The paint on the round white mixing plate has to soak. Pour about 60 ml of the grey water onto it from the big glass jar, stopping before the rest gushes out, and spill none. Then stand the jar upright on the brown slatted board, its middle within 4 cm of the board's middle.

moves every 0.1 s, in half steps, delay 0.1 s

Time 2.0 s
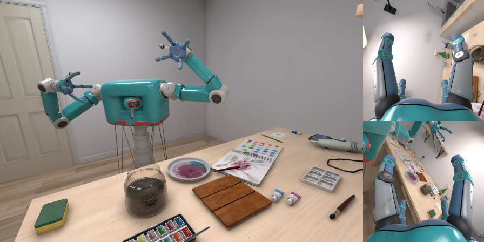C514 R369506475597506478478503403126t500427623i572500623m500572623r428500623e294560525 L494472437475506403412541526126t500573623i580500620m500427623r420500620e554524487

Li513500491r487500491
Li512500491r488500491
Li505500496r495500496
Li506500495r494500495
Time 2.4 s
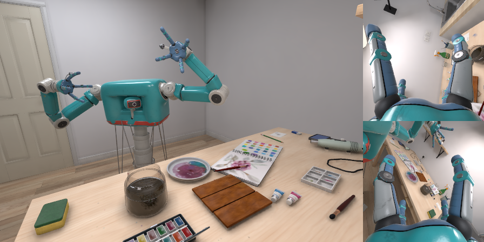C514 R369506475597506478478503403126t500427623i572500623m500572623r428500623e294560525 L494472437475506403412541526126t500573623i593500611m500427623r407500611e554524487

Li503500497r497500497
L502502496
L504508487502500501500i501500499r499500499
L510520471506498501500i503500497r497500497
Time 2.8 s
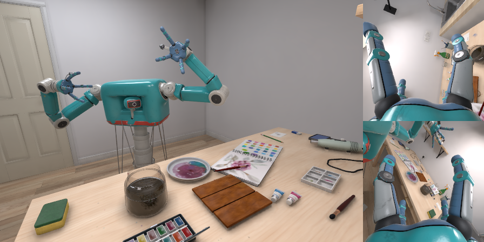C514 R369506475597506478478503403126t500427623i572500623m500572623r428500623e294560525 L495474436475507403412540526126t500573623i594500611m500427623r406500611e554525487

L513534455510496503500i503500497r497500497
L515548443513494504500
L516560435515494505500i502500498r498500498
L512566435514494507500
